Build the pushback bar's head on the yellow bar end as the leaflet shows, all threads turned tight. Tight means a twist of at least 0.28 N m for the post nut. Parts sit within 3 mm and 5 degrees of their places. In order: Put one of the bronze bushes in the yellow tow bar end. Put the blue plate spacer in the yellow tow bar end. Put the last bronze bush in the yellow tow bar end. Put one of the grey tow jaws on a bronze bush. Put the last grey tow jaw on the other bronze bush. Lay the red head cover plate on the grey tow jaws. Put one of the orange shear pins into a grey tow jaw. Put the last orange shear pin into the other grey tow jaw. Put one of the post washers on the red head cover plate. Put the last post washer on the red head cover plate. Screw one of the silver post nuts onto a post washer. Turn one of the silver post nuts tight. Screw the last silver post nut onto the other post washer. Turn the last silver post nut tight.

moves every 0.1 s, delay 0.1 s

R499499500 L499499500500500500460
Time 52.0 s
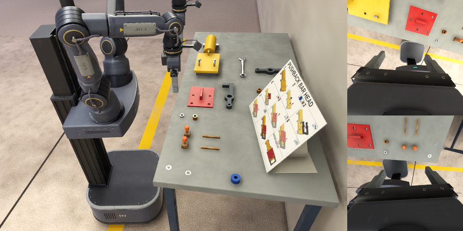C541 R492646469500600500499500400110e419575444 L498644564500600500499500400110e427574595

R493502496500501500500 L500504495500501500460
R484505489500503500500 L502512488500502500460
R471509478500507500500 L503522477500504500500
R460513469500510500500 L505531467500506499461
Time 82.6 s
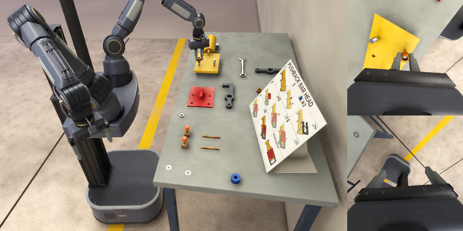C541 R419674410500600500423500436110e375577463 L523700605500600497402500478021e459595609

L498505500
L499505501
L499505501501500500500
L499507500
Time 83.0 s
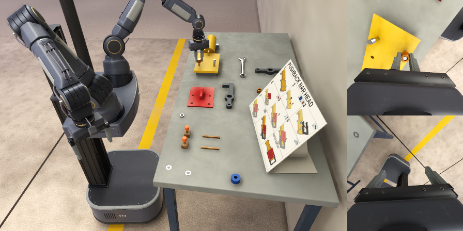C541 R419674410500600500423500436110e375577463 L523702605501600497402500478021e460596609

L499500501500500500500
hold
hold
hold
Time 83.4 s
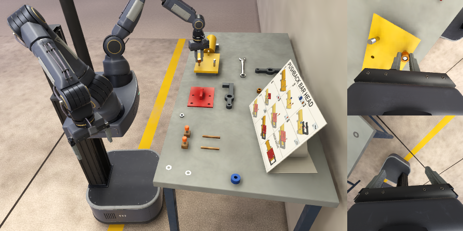C541 R419674410500600500423500436110e375577463 L523702605501600497402500478021e460596609

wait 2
L498498501
L498496501502500500500
L497494501503500499500
L497493501503500498500
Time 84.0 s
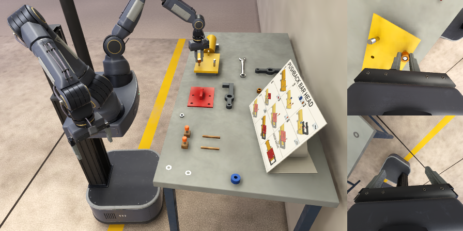C541 R419674410500600500423500436110e375577463 L523702605501600498402500478021e460595609

L497495500502500499500
L497499500502500500500
L497503500
L497505500
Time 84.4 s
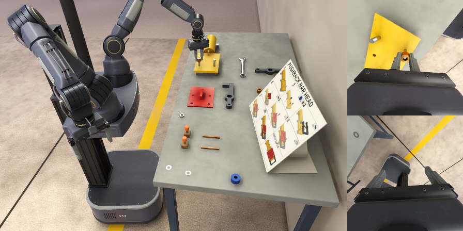C541 R419674410500600500423500436110e375577463 L523700605503600502402503478021e459594607

L497506501
L497506501499500501500
L497505501499500502500
L497507501499500503500
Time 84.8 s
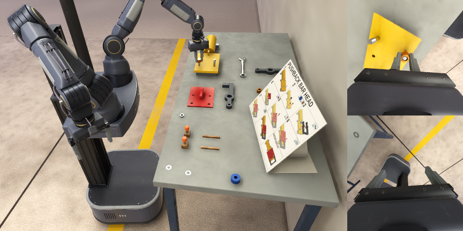C541 R419674410500600500423500436110e375577463 L523702605503600502402503478021e460594607

L498507501
L498506501500500502500
L498505501
L498506501
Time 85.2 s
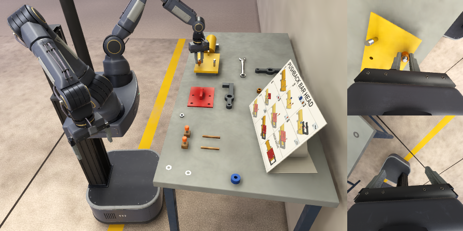C541 R419674410500600500423500436110e375577463 L523705605500600500402500478021e462597608

L498506501
L498505501
L498504501
L498503501
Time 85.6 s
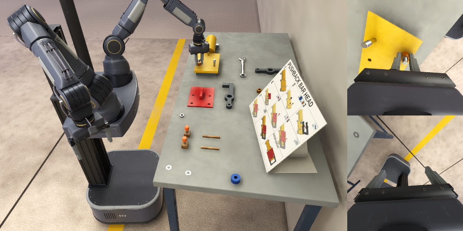C541 R419674410500600500423500436110e375577463 L523707605500600500402500478021e463598608

hold
hold
L499499500500500500500
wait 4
L499499500500500500533
hold
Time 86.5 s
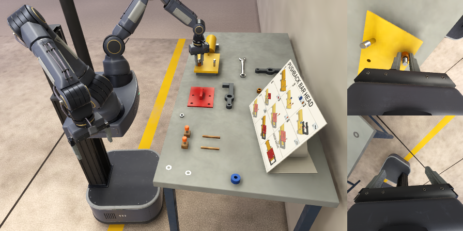C541 R419674410500600500423500436110e375577463 L523708605500600500402500478021e463598608

hold
hold
hold
hold
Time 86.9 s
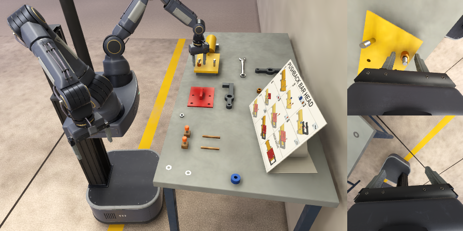C541 R419674410500600500423500436110e375577463 L523708605500600500402500478054e463598608

L499494500
L498484501
L498472500
L499462499
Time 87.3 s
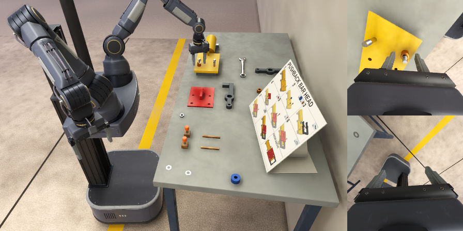C541 R419674410500600500423500436110e375577463 L523705605500600500402500478054e462597608

L499462492501498500500
L498472481501497500500
L498484465500495500500
L498493450500492500500
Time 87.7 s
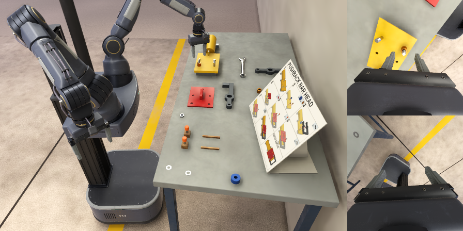C541 R419674410500600500423500436110e375577463 L522691601500600501403500476054e456591605

L498500441500490500500
L498504438500489500500
L498506439499488500500
L497507438499487500500
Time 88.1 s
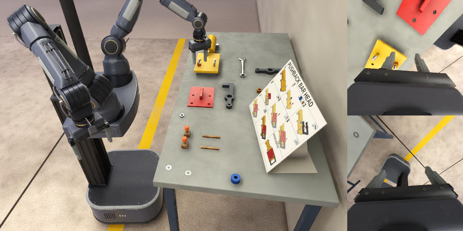C541 R419674410500600500423500436110e375577463 L522690577500600501407500463054e459589595

L497507439500487500500
L498506440500488500500
L497507441499489500500
L498506446499491500500
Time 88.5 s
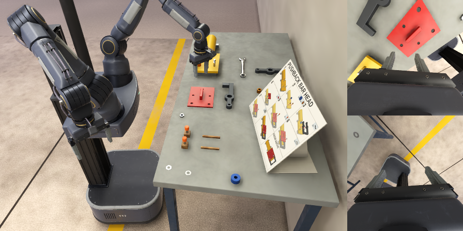C541 R419674410500600500423500436110e375577463 L522693550499600501416500446054e466590581

L498505454500494500500
L498504467500496499500
L498502482
L499500494
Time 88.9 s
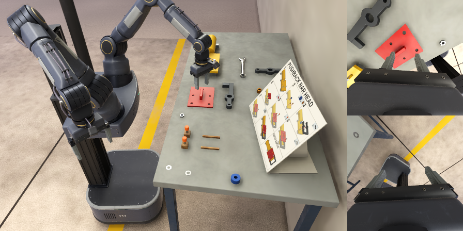C541 R419674410500600500423500436110e375577463 L522696530500600501422500437054e469594568

hold
hold
L499499501
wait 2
L500499502
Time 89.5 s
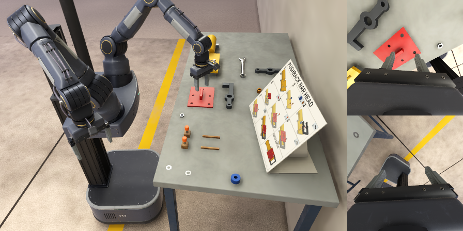C541 R419674410500600500423500436110e375577463 L522696528500600501422500437054e469594567

hold
hold
hold
R499499501 L499498501
R499494501e500495500 L499494501e500495500
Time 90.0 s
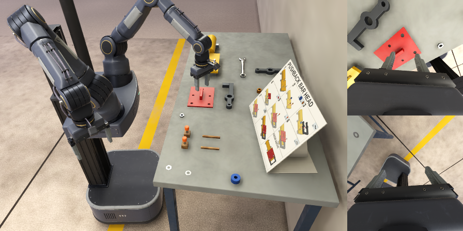C541 R419674410500600500423500436110e375577463 L522696528500600501422500437054e470594567

R499486501e500487500 L499486501e500487500
R499479500e500481500 L499479500e500480500
R499476500e499479501 L498476500e499478500
R499476501e499480501 L498476501e499478500
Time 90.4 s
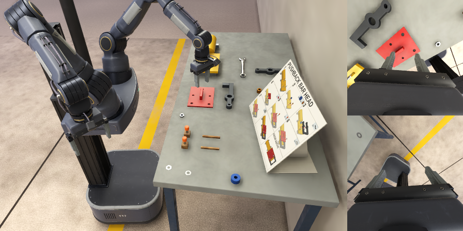C541 R419667410500600500423500436110e375573463 L522689528500600501422501437054e469589568

R499479501e500479500 L499480501e501480500
R499487501e502481498 L499487501e503485499
Le502493499
hold
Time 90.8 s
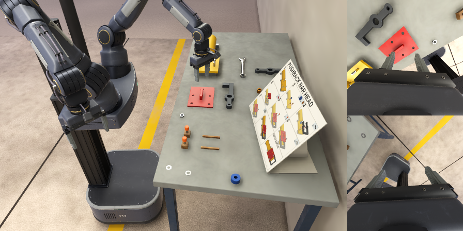C541 R419660410500600500423500436110e375564463 L522682528500600501422500437054e469580568

hold
hold
hold
B501500498
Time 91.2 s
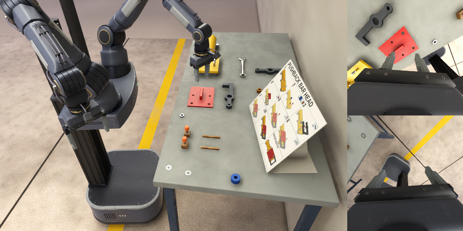C541 R419660410500600500423500436110e375563463 L522682528500600501422500437054e470580567

B506501490
R499499501 B512503477
R500499501 B519504464
B526505454
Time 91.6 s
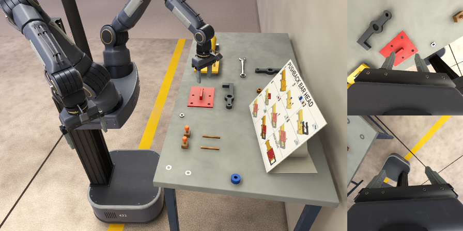C541 R417660410500600500420500439110e375563464 L525682523500600501419501441054e473580565

B531506445
B536506436
B538506430
B540507426
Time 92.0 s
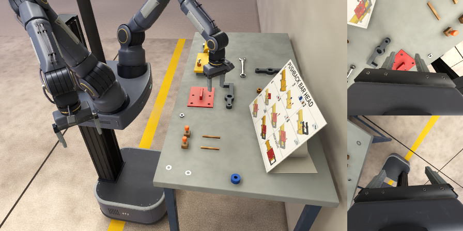C541 R411660410500600500411500454110e379563470 L538682502500600501410500456054e493580554

B542507424
B543507423
B541507426
B538506431
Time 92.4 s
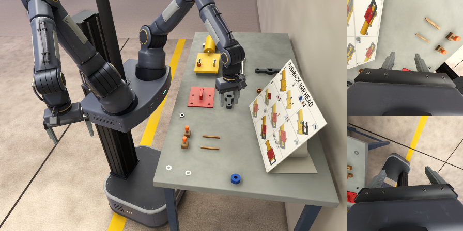C541 R403660411500600500403500476110e386563477 L548682472500600501402500478054e515580533

B534506438
B530506446
B525505455
B518503467
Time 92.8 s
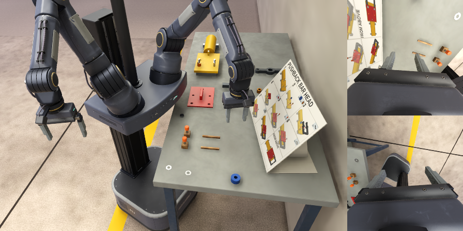C541 R397660413500600500400500494110e392564482 L550682447500600501400500496054e530580512

B511502479
B504501491
hold
hold
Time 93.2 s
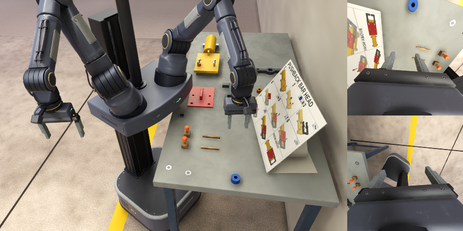C541 R395660414500600500400500499110e395564483 L550682440501600501400501501054e534580503

hold
hold
L499505493
L497511485
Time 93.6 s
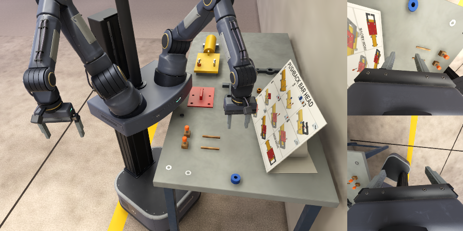C541 R395660414500600500400500499110e395563483 L550682440501600501400501501054e534580503

L495519473499500501500
L495525465
L495530458
L494532455
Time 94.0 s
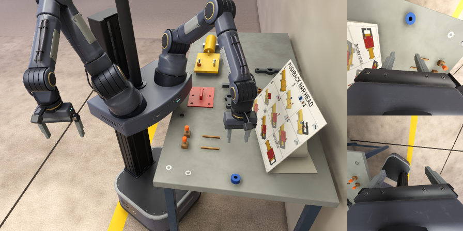C541 R395660414500600500400500499110e395563483 L548692427499600500400499501054e535589493

L494531457
L495527462
L496520471
L497513482
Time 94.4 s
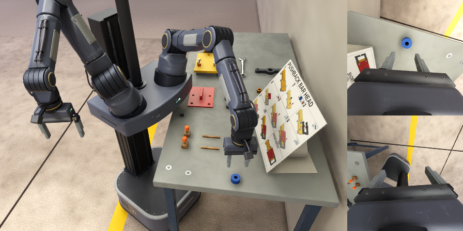C541 R395660414500600500400500499110e395564483 L546705409499600500400499501054e532608478

L499506492
L500501498
hold
hold
L499508501
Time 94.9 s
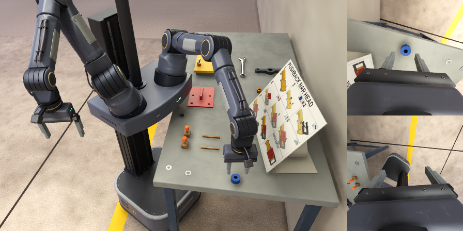C541 R395660414500600500400500499110e395564483 L546707405500600500400500501054e530615474

L498518501
L499524501
L500524501
L500517502
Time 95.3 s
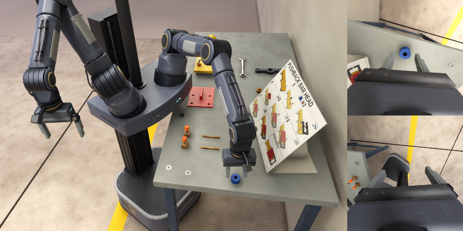C541 R395660414500600500400500499110e395564483 L546714405500600500400500501054e530619473

L499510502
L499504501
hold
hold
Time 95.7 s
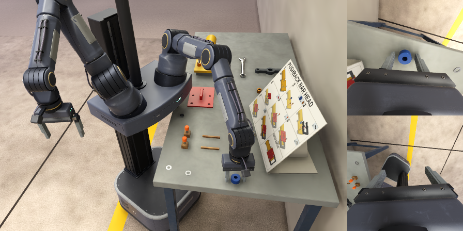C541 R395660414500600500400500499110e395564483 L545720405500600500400500501054e530623472

hold
L500499501500500500460
L500499501500500500460
L500499502500500500460
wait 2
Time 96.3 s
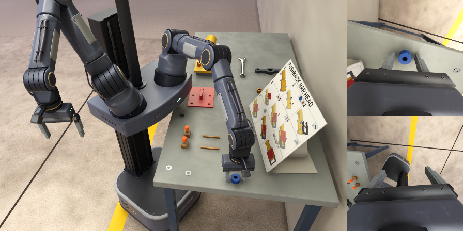C541 R395660414500600500400500499110e395564483 L545720405500600500400500501048e530623472

L500499501500500500460
hold
hold
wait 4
L500488501
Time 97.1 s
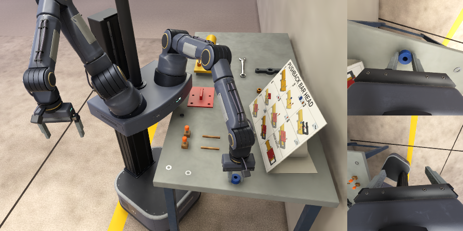C541 R395660414500600500400500499110e395564483 L545720405500600500400500501035e530623472

L500476502
L500466505500498499500
L501464512500496500500
L503468528500494500500
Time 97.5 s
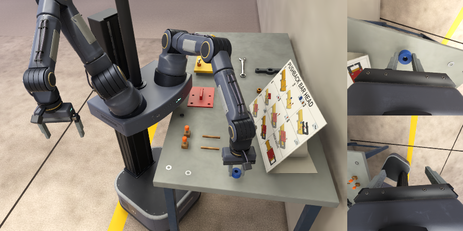C541 R395660414500600500400500499110e395564483 L545709406500600500400500499035e530616474

R500499502 L505477546500490500500
L505485558500487500500
L506489564500484500500
L506493566501482500500
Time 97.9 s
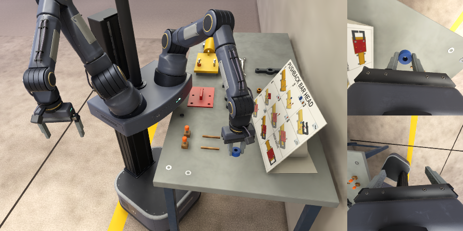C541 R395660414500600500400500499110e395564483 L547700426501600499401500483035e533596486

L506495567501481501500
L505495565500480501500
L506495566500479500500
L506495566501478500500
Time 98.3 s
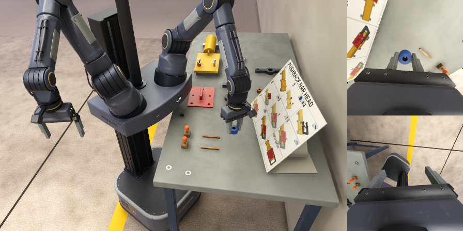C541 R395660414500600500400500499110e395563483 L550698454500600499411500455035e534581501

L506495566501477500500
L505495563500477500500
L505495564500476501500
L505495564501475501500
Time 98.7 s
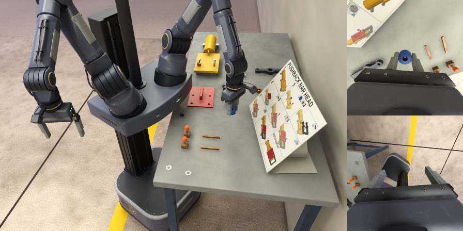C541 R395660414500600500400500499110e395563483 L552696483500600499432500427035e532571517

L505496565501474500500
L504496564501474500500
L502495564500474500500
L501495565500474500500
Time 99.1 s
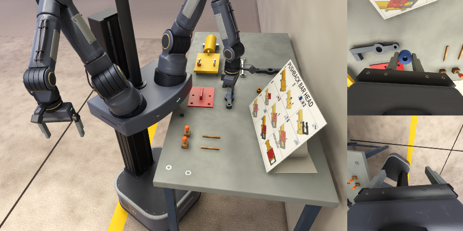C541 R395660414500600500400500499110e395563483 L553695510500600500465500406035e531566532

L499495565501474500500
L497495563501475500500
L496495565501474500500
L495496565501474500500
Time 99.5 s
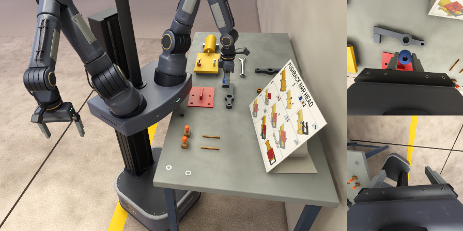C541 R395660414500600500400500499110e395563483 L552693538500600499504499400035e525562549

L494496563501475500500
L493495563501476500500
L493495565501476500500
L493496565501477500500
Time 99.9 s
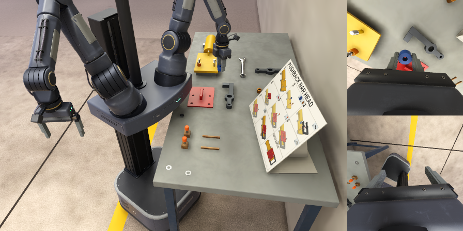C541 R395660414500600500400500499110e395563483 L549691566500600499541499409035e517561563

L494496566501478500500
L494496564500479500500
L494495566500479501500
L493496566501480501500
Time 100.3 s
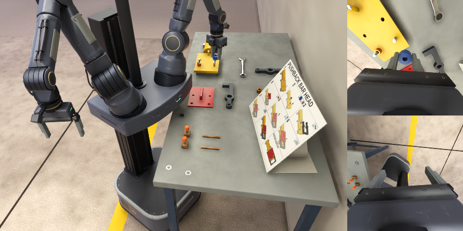C541 R395660414500600500400500499110e395563483 L545689593500600499569499428035e518562565

L493497565501482500500
L493498565501484500500
L493501561501486500500
L493507551500488500500
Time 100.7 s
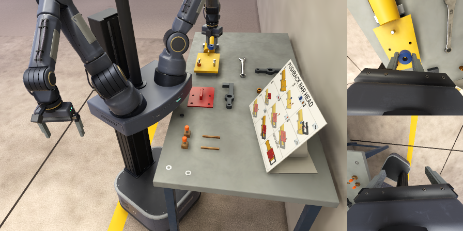C541 R395660414500600500400500499110e395563483 L542688622500600500586500448035e532569570

L495513538500491500500
L497518520
L499519506
L499512500501499499500
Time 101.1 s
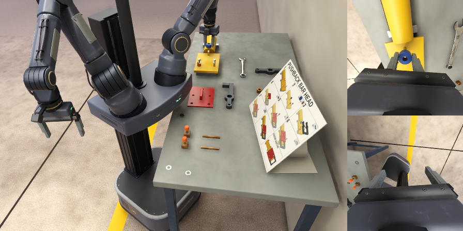C541 R395660415500600500400500499110e395563483 L540695636500600499591500458035e542581580

hold
L499499499500500500500
hold
hold
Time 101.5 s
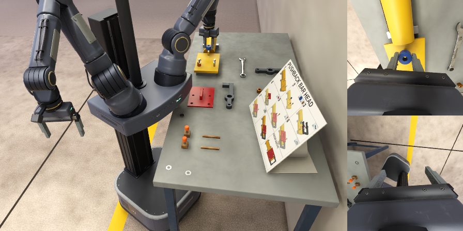C541 R395660415500600500400500499110e395563483 L539697636500600500591500458035e543583581

L500501499
L500503499
L499504499
L499503499
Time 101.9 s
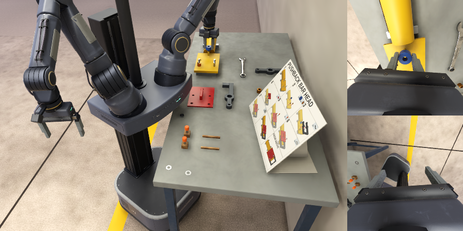C541 R395660415500600500400500499110e395563483 L540698636500600500591500458035e543583582

L500503499
L500503499
L500503500
L500503500
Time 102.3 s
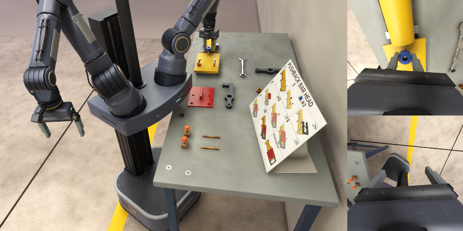C541 R395660415500600500400500499110e395563483 L540700635500600500591500458035e544584582

L500502499
L499502499
L499503499
L499505500
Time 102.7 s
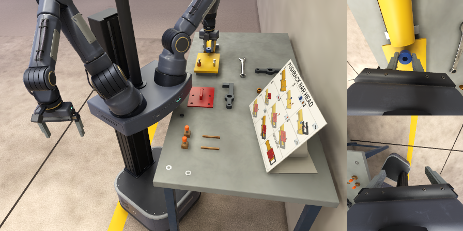C541 R395660415500600500400500499110e395563483 L540702635500600500591500458035e544585583

L500505500
L500504500
L500504499
L500505499
